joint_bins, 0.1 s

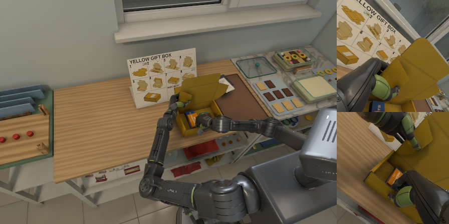R joints 51 7 -72 103 16 -96 69, 443 69 57, 1 0 -100, 99 12 1, 0, tips 15 40 124, 21 51 126, 2 50 125, -13 48 121, -27 49 110. L joints 32 38 -37 93 79 -20 52, 588 104 162, 20 -96 -21, -98 -20 0, 26, tips 15 -26 123, 21 -66 124, 4 -68 124, -12 -70 121, -28 -73 109. Torso joints 393. Base. Camera -2 466 980, 53 -24 -82, -31 -95 7

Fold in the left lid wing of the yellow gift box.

128 128 128 128 128 128 128 0 128 128 128 128 128 128 128 128 128 128 128 128 128 128 128 129 127 128 127 128 128 128 36 128 126 128 128 129 128 128 129 128 128 128 128 128 128 128 128 128 128 128
